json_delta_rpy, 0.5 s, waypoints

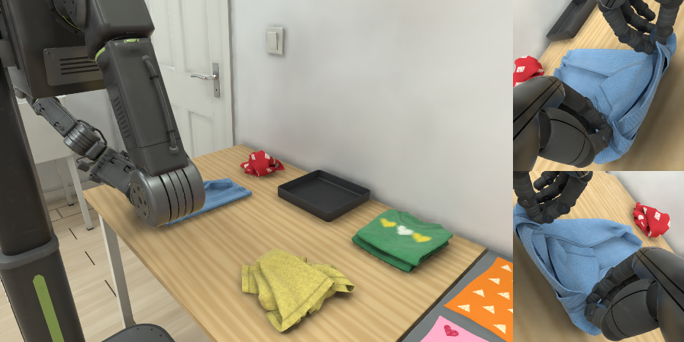R 181 -10 815, 6 3 -100, 93 36 7, 0, tips 15 39 101, 17 50 105, 3 50 105, -10 45 103, -24 46 92. L 185 109 815, 6 -3 -100, -86 51 -7, 0, tips 14 -42 100, 18 -47 105, 3 -47 104, -11 -43 102, -23 -45 91. Base. Camera -165 -818 1311, 60 68 -42, 75 -67 -1

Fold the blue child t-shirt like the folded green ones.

{"right": {"position": {"x": 11.5, "y": -2.4, "z": 16.1}, "rotation": {"roll": -0.3, "pitch": 0.4, "yaw": 0.0}, "thumb": {"thumb_x": 0.1, "thumb_y": 11.1, "thumb_z": -5.4}, "index": {"index_x": -0.4, "index_y": -11.4, "index_z": -4.3}, "middle": {"middle_x": 0.7, "middle_y": -6.4, "middle_z": -2.3}, "ring": {"ring_x": 0.0, "ring_y": -0.5, "ring_z": 0.0}, "little": {"little_x": 0.1, "little_y": 0.0, "little_z": 0.0}}, "left": {"position": {"x": 12.6, "y": 0.3, "z": 16.1}, "rotation": {"roll": 0.1, "pitch": 0.4, "yaw": 0.0}, "thumb": {"thumb_x": 0.9, "thumb_y": -7.9, "thumb_z": -4.4}, "index": {"index_x": -1.1, "index_y": 9.8, "index_z": -4.1}, "middle": {"middle_x": 0.7, "middle_y": 3.6, "middle_z": -1.5}, "ring": {"ring_x": 0.0, "ring_y": 0.5, "ring_z": 0.0}}, "base": {"forward": -0.4, "left": 0.0, "turn_left": 0.0}}
